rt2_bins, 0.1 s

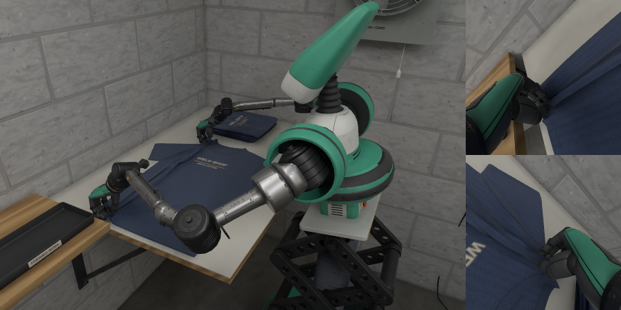R 661 -300 822, 2 -6 -100, 100 1 2, 1, tips 16 42 123, 19 58 126, 3 57 126, -12 50 122, -28 52 109. L 666 299 822, 1 5 -100, -100 1 -1, 0, tips 16 -41 123, 21 -57 126, 4 -55 125, -13 -50 122, -28 -51 109. Base. Camera -143 984 1563, 40 -79 -47, -89 -46 1

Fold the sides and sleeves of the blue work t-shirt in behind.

0 123 129 134 129 129 128 255 128 128 128 128 128 128 128 128 128 128 128 128 128 128 128 123 128 135 128 128 128 255 128 128 128 127 129 128 128 129 128 128 128 128 128 128 128 128 128 128
